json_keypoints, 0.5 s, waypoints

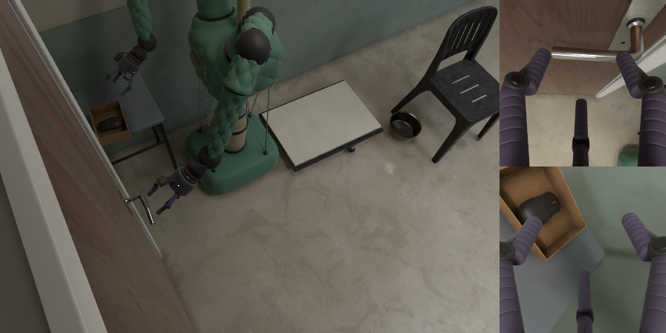R 545 -73 955, 76 5 -65, 64 5 76, 83. L 594 548 1060, 79 0 -61, 31 -87 40, 71. Camera 634 1074 2230, -28 -38 -88, -86 50 6
{"right": {"points": [453.5, -79.2, 1032.4, 511.6, -75.5, 915.5, 578.2, -70.8, 994.4]}, "left": {"points": [499.4, 547.8, 1133.9, 608.1, 508.2, 1078.3, 580.3, 587.0, 1042.2]}}

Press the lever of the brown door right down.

{"right": {"points": [453.7, -79.6, 1033.4, 511.8, -75.9, 916.4, 578.4, -71.3, 995.3]}, "left": {"points": [528.6, 548.3, 1113.9, 637.3, 508.7, 1058.2, 609.4, 587.5, 1022.3]}}
